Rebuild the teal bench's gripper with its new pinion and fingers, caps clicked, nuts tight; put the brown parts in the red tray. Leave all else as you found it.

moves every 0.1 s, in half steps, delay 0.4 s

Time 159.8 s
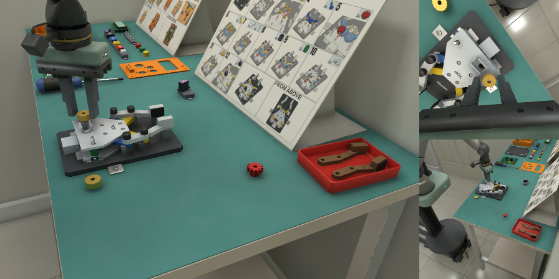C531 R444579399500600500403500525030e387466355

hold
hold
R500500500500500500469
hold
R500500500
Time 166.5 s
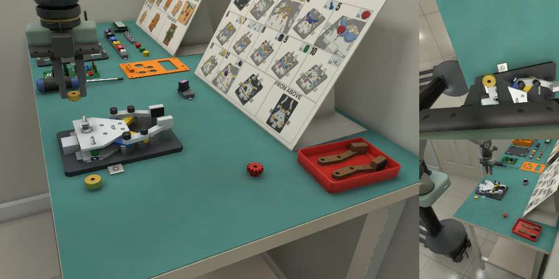C531 R437574409500600500598500521023e405463342

R496542506500544500500
R498540501500522500500
R500532500
R500520500
R500510500500500500500
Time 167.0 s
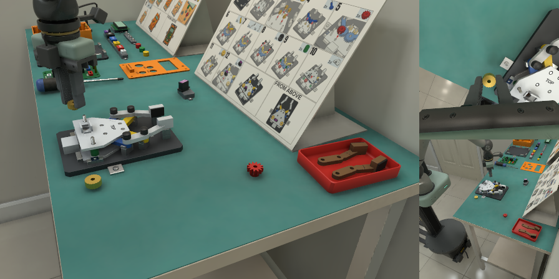C531 R435581412500600500585500447023e401466350

R500504500
hold
hold
R500500500500500500510
R500500500500500500508
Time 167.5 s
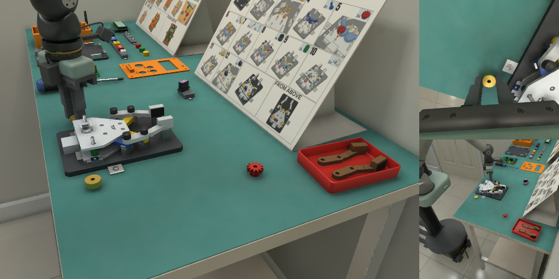C531 R435589412500600500579500438023e403469354

R500498500
R500494500
R500484500
R502466495500494500500
R507452488500482500496
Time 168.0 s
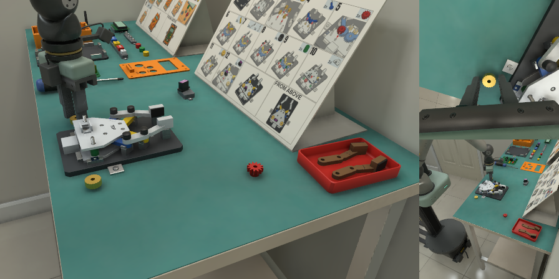C531 R435589412500600500579500438032e403469354

R516450473500460500500
R523458460500440500500
R530474451500424500500
R533492443500414500500
R533498443500414500500
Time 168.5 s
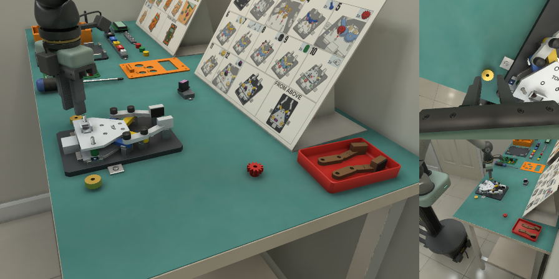C531 R435582411500600500582500443027e402466350

R531498448500420500500
R523500460500438500500
R515500475498460501500e503498488
R506500488498482501500
hold
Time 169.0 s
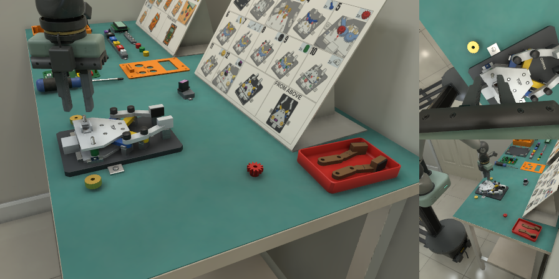C531 R443576397500600500599500511027e406461337

R502500499500500500500
hold
hold
R500506500
R498514501
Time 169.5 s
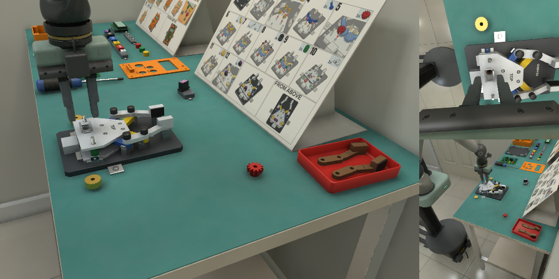C531 R447576391499600500590501543027e407461333

R500520500
R500524500
R500520500
R500512500501500497500
R500506500
R500502500500500500500
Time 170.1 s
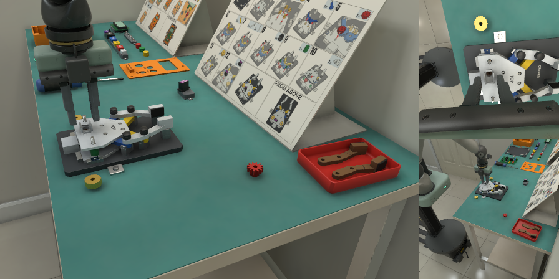C531 R447579391499600500590501543027e408461334

hold
R500500500500500500473
hold
hold
hold
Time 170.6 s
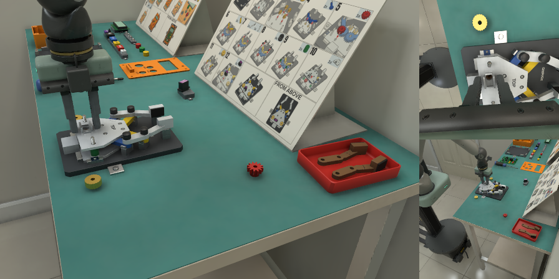C531 R447582391500600500590500543027e409462335

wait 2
R500496500
R500490500
R500482500
R501476502
R500472513
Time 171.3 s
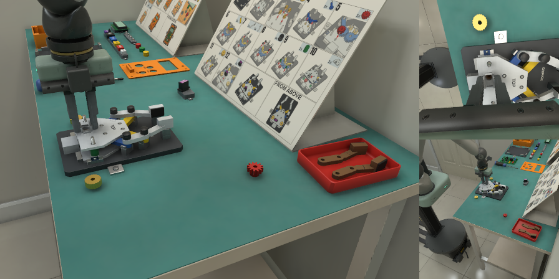C531 R447582391500600500590500543018e409462336

R501474530
R500482560
R500492589
R499498606
R502504612
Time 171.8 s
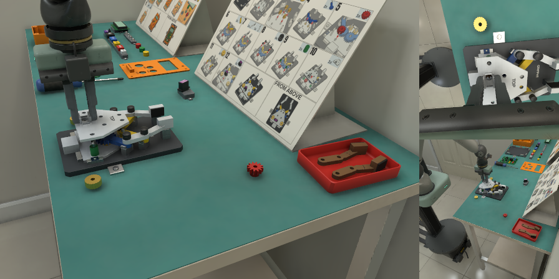C531 R447577392500600500590500543018e408461334

R500518604
R500534589
R501548559
R500556533
R501548515
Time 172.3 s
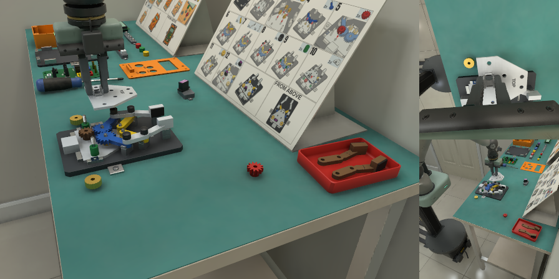C531 R447574416500600499590500543018e412470347

R500534504
R502520499
R501512497
hold
hold
